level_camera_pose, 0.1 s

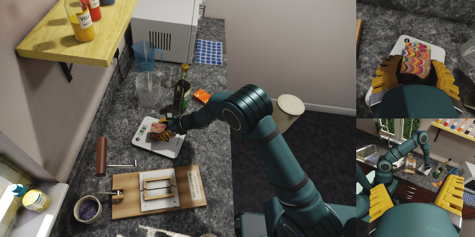R 692 331 358, -94 31 -12, -24 -38 90, 87. L -19 790 502, -80 60 9, 11 0 99, 51. Camera 1773, 6 81 58, 100 -7 0
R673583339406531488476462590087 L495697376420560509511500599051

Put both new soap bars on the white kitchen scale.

L495698375420560509511500599075
